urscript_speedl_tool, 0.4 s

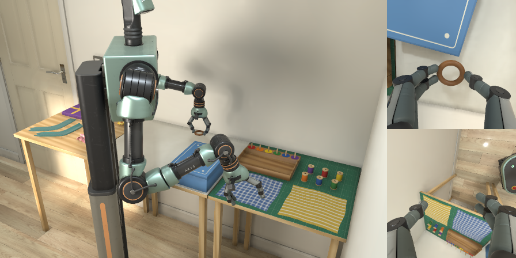R 192 786 1041, 42 91 4, -88 40 26, 92, tips 0 -55 146, 12 54 147, -12 54 147. L 31 876 1752, 0 100 0, -96 0 27, 48, tips 0 32 145, 12 -32 146, -12 -33 146. Base. Camera 1819, 0 44 90, 100 0 0

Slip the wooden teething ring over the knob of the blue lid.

speedl(in_tool([0.000, 0.000, 0.000, 0.00, 0.00, 0.00]), a=5) # right
rq_move(69) # right
set_thumb([0.000, 0.000, 0.000]) # right
set_index([0.000, 0.000, 0.000]) # right
set_middle([0.000, 0.000, 0.000]) # right
speedl(in_tool([0.145, -0.060, -0.013, 0.00, 0.00, -0.02]), a=5) # left
rq_move(189) # left
set_thumb([0.000, 0.000, 0.000]) # left
set_index([0.000, 0.000, 0.000]) # left
set_middle([0.000, 0.000, 0.000]) # left
set_base([0.000, 0.000, 0.000])
